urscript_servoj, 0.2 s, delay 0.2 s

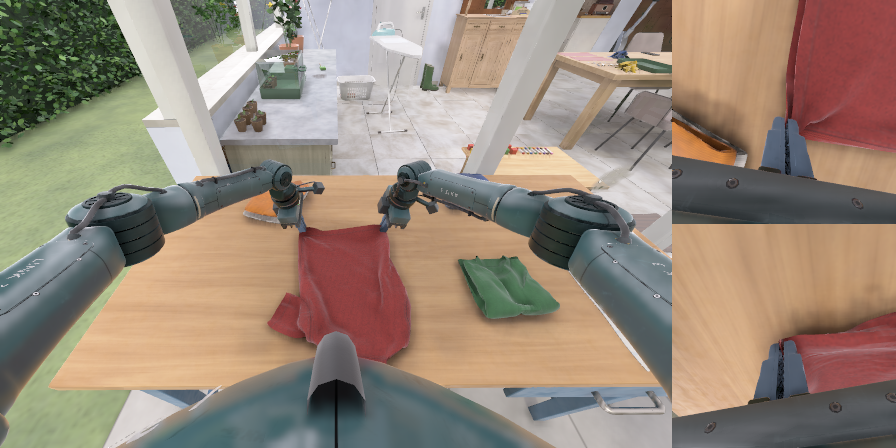R joints 74 20 -92 52 -94 61 -60, 626 -141 855, 17 18 -97, -98 0 -18, 3. L joints 74 15 -92 49 86 -62 -57, 625 101 856, 17 -18 -97, -99 1 -17, 2. Torso joints 445. Base. Head 0 45. Camera 111 0 1376, 71 0 -70, 0 -100 0
servoj([1.2889, 0.3530, -1.5989, 0.9000, -1.6352, 1.0643, -1.0428]) # right
rq_move(248) # right
servoj([1.2934, 0.2631, -1.6050, 0.8581, 1.4935, -1.0742, -0.9984]) # left
rq_move(251) # left
set_torso([0.445])
set_base([0.000, 0.000, 0.0000])
set_head([0.0009, 0.7794])

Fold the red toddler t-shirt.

servoj([1.2852, 0.3441, -1.5978, 0.8818, -1.6347, 1.0595, -1.0521]) # right
rq_move(250) # right
servoj([1.2897, 0.2547, -1.6042, 0.8413, 1.4912, -1.0687, -1.0062]) # left
rq_move(254) # left
set_head([0.0009, 0.7806])
